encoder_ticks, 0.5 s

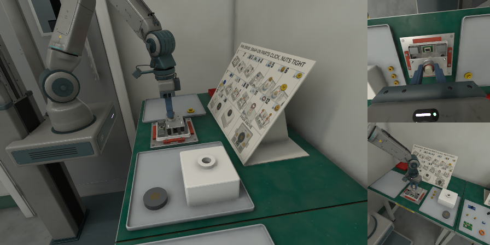R joints -33 27 -59 124 33 46 -48, 443 -112 88, 1 0 -100, -1 100 0, 29. Torso joints 449. Base. Camera 447 -750 376, 6 88 -47, 99 -11 -9
1672,2358,1372,3454,2423,2576,1503,29,449,0,0,2048

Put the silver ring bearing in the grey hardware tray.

1681,2335,1326,3414,2379,2636,1497,1,448,0,0,2048
